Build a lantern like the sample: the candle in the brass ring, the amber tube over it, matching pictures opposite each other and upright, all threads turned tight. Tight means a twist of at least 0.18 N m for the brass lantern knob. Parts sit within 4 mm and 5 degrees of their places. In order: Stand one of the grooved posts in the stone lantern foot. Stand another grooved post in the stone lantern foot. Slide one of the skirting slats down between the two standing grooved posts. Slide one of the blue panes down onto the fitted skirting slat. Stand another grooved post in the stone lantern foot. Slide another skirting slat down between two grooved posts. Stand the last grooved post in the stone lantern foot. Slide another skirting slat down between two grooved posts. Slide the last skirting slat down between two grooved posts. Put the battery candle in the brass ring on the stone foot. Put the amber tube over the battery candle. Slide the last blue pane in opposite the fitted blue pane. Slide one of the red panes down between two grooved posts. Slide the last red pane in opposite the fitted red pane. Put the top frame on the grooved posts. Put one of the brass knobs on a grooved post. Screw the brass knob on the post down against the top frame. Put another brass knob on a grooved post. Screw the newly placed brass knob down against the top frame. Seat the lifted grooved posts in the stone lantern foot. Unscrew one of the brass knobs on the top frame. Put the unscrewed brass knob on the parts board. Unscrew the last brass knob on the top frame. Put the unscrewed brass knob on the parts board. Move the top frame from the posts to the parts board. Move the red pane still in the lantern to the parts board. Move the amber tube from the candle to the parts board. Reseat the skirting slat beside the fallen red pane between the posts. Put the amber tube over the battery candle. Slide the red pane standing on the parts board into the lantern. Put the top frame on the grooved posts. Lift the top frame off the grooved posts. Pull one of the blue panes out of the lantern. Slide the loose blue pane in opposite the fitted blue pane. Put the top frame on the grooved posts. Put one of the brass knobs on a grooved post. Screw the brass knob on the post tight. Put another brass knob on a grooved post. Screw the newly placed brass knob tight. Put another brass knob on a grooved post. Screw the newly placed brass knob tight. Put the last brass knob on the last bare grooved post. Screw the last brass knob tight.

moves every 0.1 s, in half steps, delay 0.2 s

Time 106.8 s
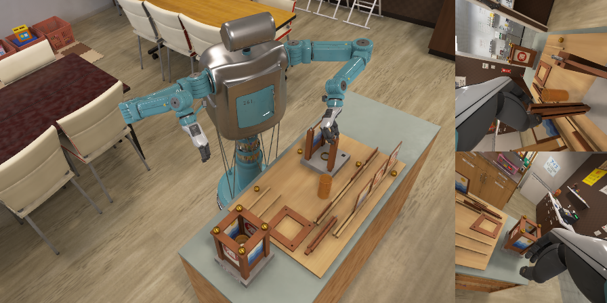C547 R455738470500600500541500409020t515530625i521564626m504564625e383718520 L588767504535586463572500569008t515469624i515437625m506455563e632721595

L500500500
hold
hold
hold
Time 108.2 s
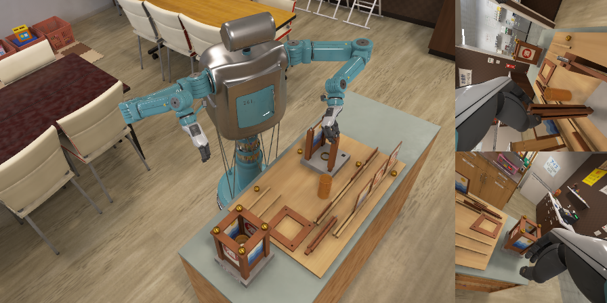C547 R455738470500600500541500409020t515530625i521564626m504564625e383718520 L588766504534587463567505574008t513469624i515437625m506455563e632721596

hold
L500502500
L500504500
L500506500
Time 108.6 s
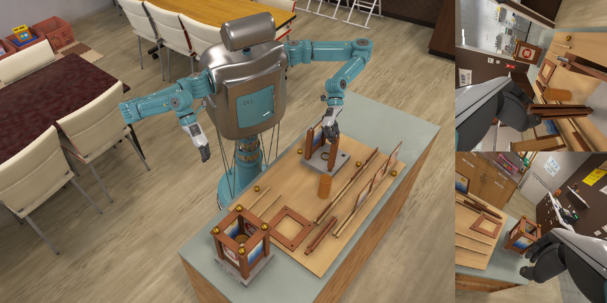C547 R455738470500600500541500409020t515530625i521564626m504564625e383718520 L588766504534587463567505574008t514469624i515437625m506455563e632721596

L500508500
L500508500
hold
Lt504478492
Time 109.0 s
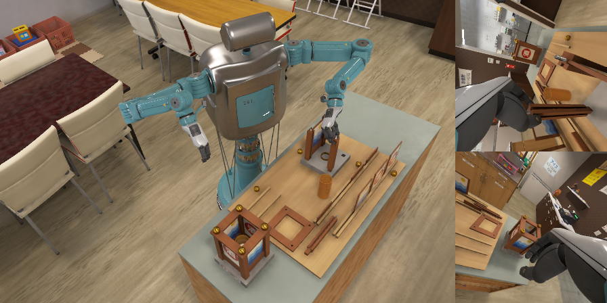C547 R455738470500600500541500409020t515530625i521564626m504564625e383718520 L588767504534587463567505574008t514469624i515437625m506455563e632722596

hold
hold
L499508497
L497516497
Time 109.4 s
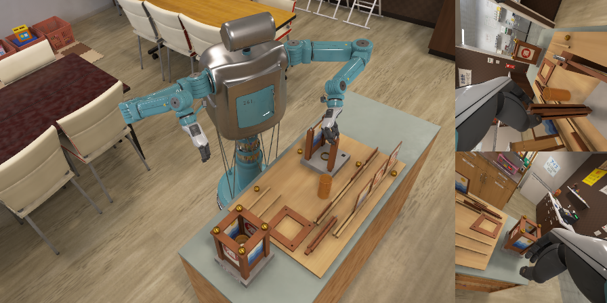C547 R455738470500600500541500409020t515530625i521564626m504564625e383718520 L588767504534587463567505574008t514469624i515437625m506455563e632722596

L498524499
L500524500
L500516500
hold
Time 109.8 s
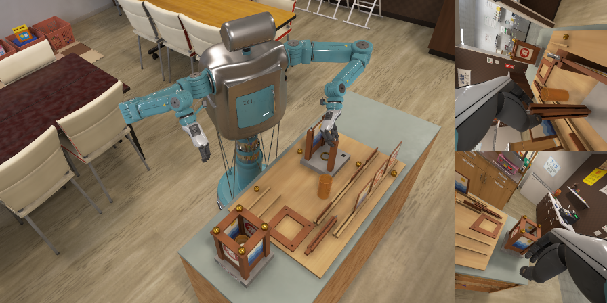C547 R455738470500600500541500409020t515530625i521564626m504564625e383718520 L588771504534587463567505574008t514469624i515437625m506455563e632723596

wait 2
Lt502489497i502512496
Lt501500500i500501500
Lt500501500i500499500
Lt500501500i500498500
Lt500501500i500498500
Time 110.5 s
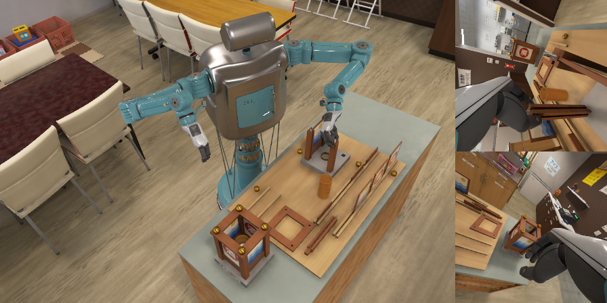C547 R455738470500600500541500409020t515530625i521564626m504564625e383718520 L588772504534586463567505574010t514471624i515436625m506455563e632724596

Lt500502500i500498500
Lt501507500i500494500m500501504
Li500495500m500501506
Lt501504500m500500507
Lm500500506
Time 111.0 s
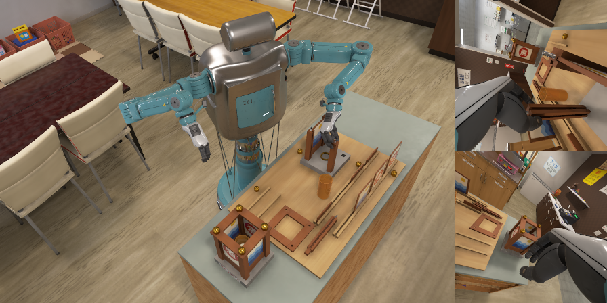C547 R455738470500600500541500409020t515530625i521564626m504564625e383718520 L588772504534587463567505574015t513474624i515432626m506456563e632724596

Lt501500500m500500505
hold
Lm500500502
Lm500500502
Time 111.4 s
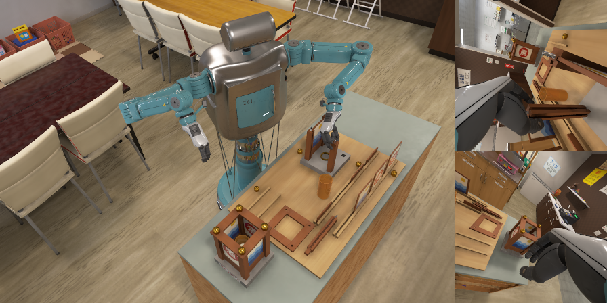C547 R455738470500600500541500409020t515530625i521564626m504564625e383718520 L588772504534587463567505574020t515478624i515428626m506456572e632724596

hold
L500482500
L500452500
L509426510503496503500
L525416529507490509500
L537414542511484515500e506464552
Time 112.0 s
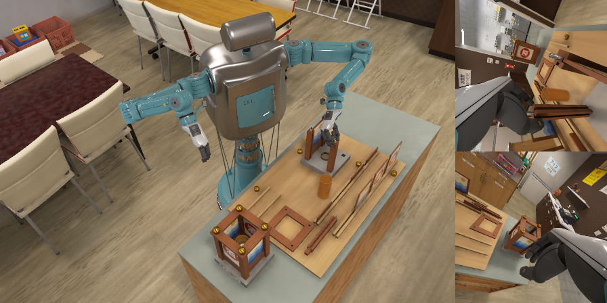C547 R455738470500600500541500409020t515530625i521564626m504564625e383718520 L588768504534587463567505574020t515478624i515428626m506457574e632723596

L545414550512482518500e502466555
L546414552512482518500
L546414552512482518500
L545416554514482518500
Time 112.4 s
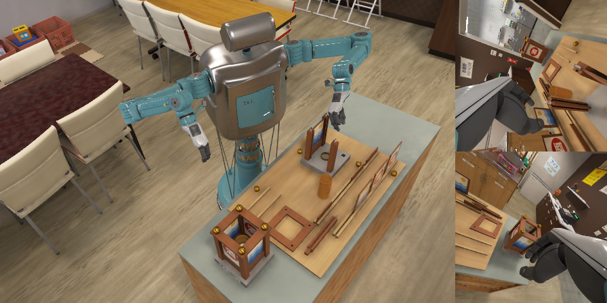C547 R455738470500600500541500409020t515530625i521564626m504564625e383718520 L595750512529592472559506581020t515478624i515428626m506457574e633715605

L548416553514482518500
L548416553512482518500
L548416553512482518500
L548416553515482517500
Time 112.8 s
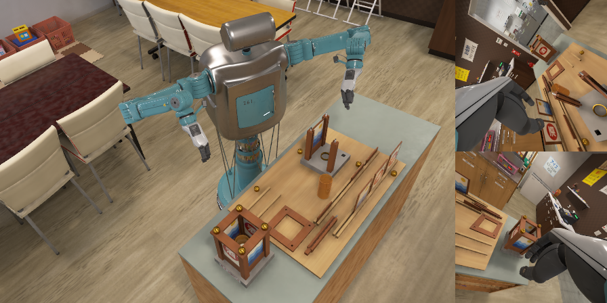C547 R455738470500600500541500409020t515530625i521564626m504564625e383718520 L604732524519597484547506588020t515478624i515428626m506457574e632712614

L548416553515482517500
L543422549513484516500e495470496
L538432541511486515500
L527452530507488509500
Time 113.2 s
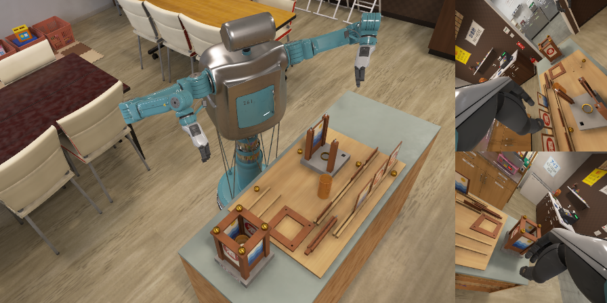C547 R455738470500600500541500409020t515530625i521564626m504564625e383718520 L614714536507600495535502594020t515478624i515428626m506457574e631709616

L512480513505494504500
L504496501
hold
hold
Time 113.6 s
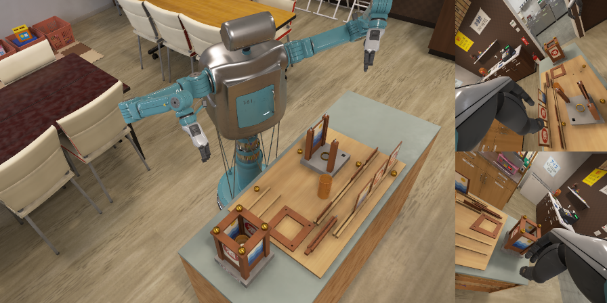C547 R455738470500600500541500409020t515530625i521564626m504564625e383718520 L619704543499600500527500596020t515478624i515428626m506457574e631705616

R500504500 L500504500
R501514498e501516496 L501514498e504524489
R501528498e502534494 L501530496e509546478
R501542498e503548493 L502544494e510560474
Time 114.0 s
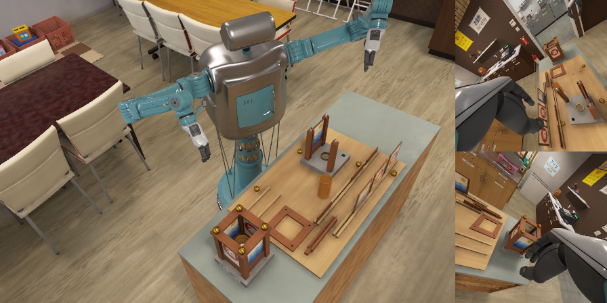C547 R455738470500600500541500409020t515530625i521564626m504564625e383718520 L619704543500600501528499596020t515478624i515428626m506457574e631705615

R501550498502500501500e501552496 L501550496e509566478
R500560500e498550499 L500558500e509570482
R501556498e497546501 L500556500e510564485
R501548498e497542501 L501548498e508556486
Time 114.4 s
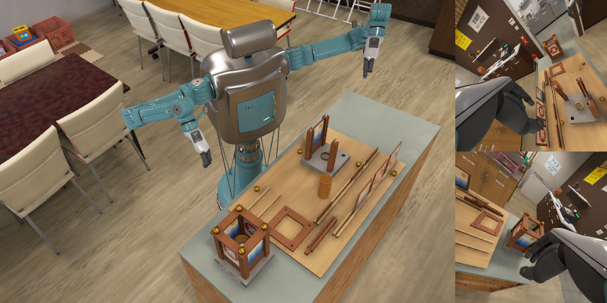C547 R455747469500600501541501409020t515530625i521564626m504564625e383727519 L620712542499600501527499596020t515478624i515428626m506457574e633717611

R500538500e500538500 L500538500502500501500e506548485
R500534500e500536500 L500534500e506542485
R500532500e500534500 L500534500e505542487
R500532500e500532500 L500534500e506542490
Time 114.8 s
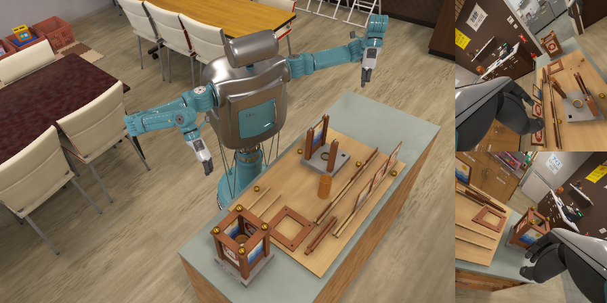C547 R455758469500600501541501409020t515530625i521564626m504564625e383736519 L620723542499600501527499596020t515478624i515428626m506457574e634730608

R500532500e499530502 L500532500e507540488
R500530500e499528502 L500528500e507536488
R499530502e500524506 L498530499e506536490
R499530502e498518510 L497530501e506536490
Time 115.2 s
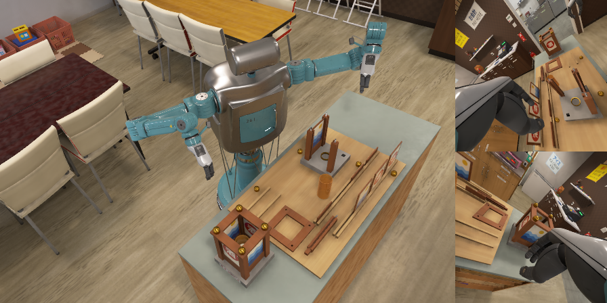C547 R455764469500600501541501409020t515530625i521564626m504564625e383743519 L620730542499600501527499596020t515478624i515428626m506457574e636738606

R499528502e497512512 L499528502e505538487
R499526502e497512512 L499526502498500499500e507540481
R499518502498500499500e499516508 L499518504e507538471
R499506502e500508506 L499506504e506522474
